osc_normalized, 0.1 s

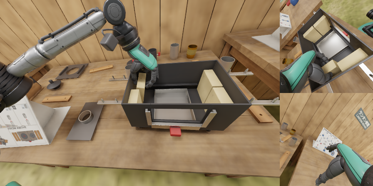R 478 -442 314, 46 1 -89, 89 0 46, 96, tips 16 -13 123, 24 106 124, 6 106 126, -10 40 66, -21 39 59. L 542 152 137, -5 29 -95, -19 94 30, 29, tips 17 -25 124, 24 -70 125, 6 -69 125, -10 -43 56, -22 -42 51. Base. Head 20 23. Camera 272 31 390, 62 32 -72, 31 -94 -15

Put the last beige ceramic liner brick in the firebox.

[0.000, 0.000, 0.000, 0.000, 0.000, 0.000, -1.00, 0.000, 0.000, 0.000, 0.000, 0.000, 0.000, 0.000, 0.000, 0.000, 0.000, 0.000, 0.000, 0.000, 0.000, 0.000, 0.000, 0.000, 0.000, 0.000, 0.000, 0.000, 0.21, 0.000, 0.006, 0.000, 0.000, 0.009, 0.000, 0.000, 0.000, 0.000, 0.000, 0.000, 0.013, 0.000, 0.006, 0.013, 0.000, 0.000, 0.000, 0.000, 0.000]
